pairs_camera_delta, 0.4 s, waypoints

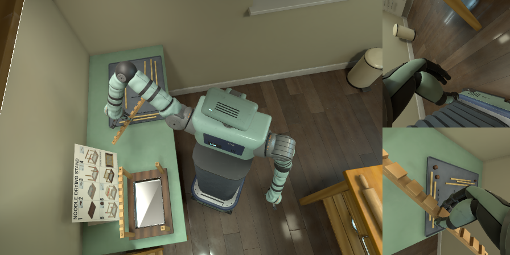R -368 -57 1435, 55 35 76, -61 -45 65, 16, tips 13 21 106, 19 49 105, 4 51 105. L 531 450 1678, -33 30 90, -81 39 -43, 30, tips 13 -18 104, 17 -61 105, 3 -60 105. Base. Camera 2300, -6 -41 -91

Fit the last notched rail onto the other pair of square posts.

R: position x=+29 y=+64 z=-91 rotation rx=-10.2 ry=+3.6 rz=-27.9 grip=-15 thumb thumb_x=+1 thumb_y=+7 thumb_z=-1 index index_x=-1 index_y=-6 index_z=-2 middle middle_x=+0 middle_y=-2 middle_z=-1 | L: position x=+0 y=+0 z=+0 grip=-1 thumb thumb_x=+0 thumb_y=+0 thumb_z=+0
